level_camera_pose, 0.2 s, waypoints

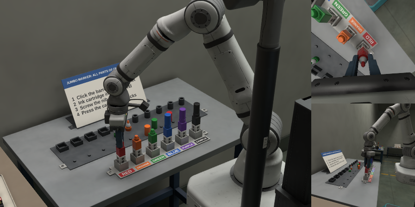R -127 923 1364, 0 100 0, -6 0 -100, 23. Base. Camera 1036, 0 49 87, 100 1 0
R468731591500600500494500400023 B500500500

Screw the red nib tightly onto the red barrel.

R468731591500600500488500401017
